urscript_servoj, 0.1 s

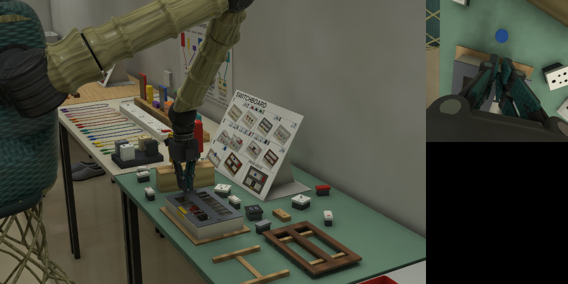R joints 116 21 31 122 -92 -37 11, 568 -103 73, 0 0 -100, 98 -22 0, 8. Torso joints 831. Base. Camera -431 -1473 789, 60 73 -32, 77 -64 -2
servoj([2.0303, 0.3640, 0.5449, 2.1350, -1.5989, -0.6450, 0.1989])
rq_move(237)
set_torso([0.831])
set_base([0.000, 0.000, 0.0000])

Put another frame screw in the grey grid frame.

servoj([2.0231, 0.3595, 0.5426, 2.1307, -1.6072, -0.6404, 0.2066])
rq_move(255)
set_base([0.000, 0.000, 0.0002])
